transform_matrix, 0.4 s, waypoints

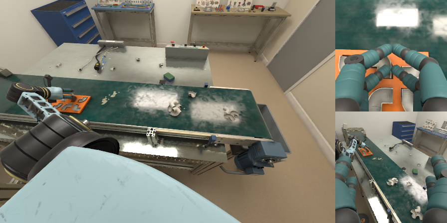R 367 -213 533, 17 97 -16, 98 -16 9, 112, tips 19 -66 131, 19 66 131, -19 66 131, -19 -66 131. L 235 788 65, 63 30 -72, 43 -90 0, 0, tips 19 8 131, 19 -5 130, -19 -8 130, -19 7 130. Base. Head 30 55. Camera 114 37 559, 50 29 -82, 50 -87 0
right matrix: -0.063 0.983 0.172 0.367 0.175 -0.159 0.972 -0.213 0.983 0.091 -0.162 0.533; gripper: 0.112; thumb: 0.019 -0.066 0.131; index: 0.019 0.066 0.131; middle: -0.019 0.066 0.131; ring: -0.019 -0.066 0.131
left matrix: 0.651 0.427 0.627 0.235 0.308 -0.904 0.296 0.788 0.693 0.000 -0.721 0.065; gripper: 0.000; thumb: 0.019 0.008 0.131; index: 0.019 -0.005 0.130; middle: -0.019 -0.008 0.130; ring: -0.019 0.007 0.130
base: 0.000 0.000 0.000
head: 0.523 0.960

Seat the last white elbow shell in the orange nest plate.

left matrix: 0.650 0.435 0.624 0.235 0.314 -0.901 0.300 0.788 0.692 0.001 -0.722 0.046; thumb: 0.019 0.005 0.129; index: 0.019 -0.002 0.129; middle: -0.019 -0.006 0.130; ring: -0.019 0.006 0.129
head: 0.525 0.959
